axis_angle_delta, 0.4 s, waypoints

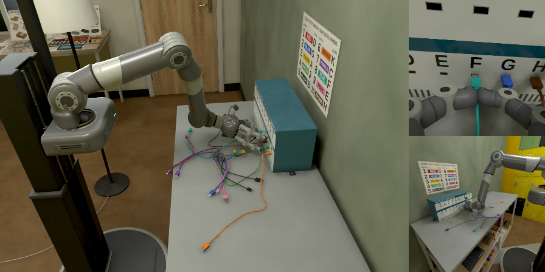R 756 224 68, 94 -3 -34, -3 -100 3, 0, tips 0 -11 159, 30 94 176, 0 9 161, -30 95 176. Base. Camera 509 -1015 893, 0 83 -55, 100 -4 -5

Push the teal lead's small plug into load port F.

position: 0.4 0.0 0.1; rotation: 0.27 -0.85 0.45 0.2; thumb: 0.0 0.9 -0.5; index: 0.0 0.0 0.0; middle: 0.0 -1.4 -0.9; ring: 0.0 0.0 0.0
base: 0.0 0.0 0.0
